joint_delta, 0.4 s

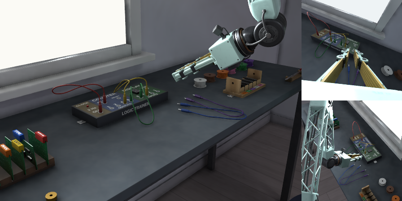R joints 36 57 143 -144 74 7, 456 -539 127, 19 -82 -54, -95 -28 10, 21. Torso joints 224. Camera 1311 155 466, -66 -65 -37, -70 71 -1

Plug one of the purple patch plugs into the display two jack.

R545557522391572574500
